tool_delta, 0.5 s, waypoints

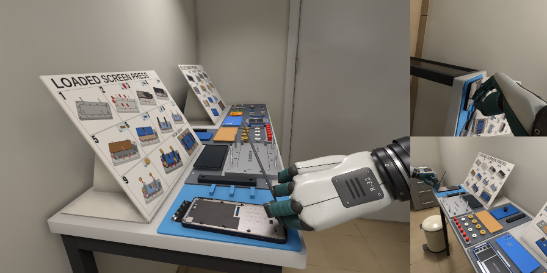R 105 211 275, -35 59 73, -90 0 -43, 0, tips 13 41 124, 22 51 125, 6 53 125, -10 43 56, -22 42 51. Base. Camera 240, -2 31 95, 100 6 0

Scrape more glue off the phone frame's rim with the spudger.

R511514487502500501500t504514495i499493497m500493496r500499500l500500500 B500500500
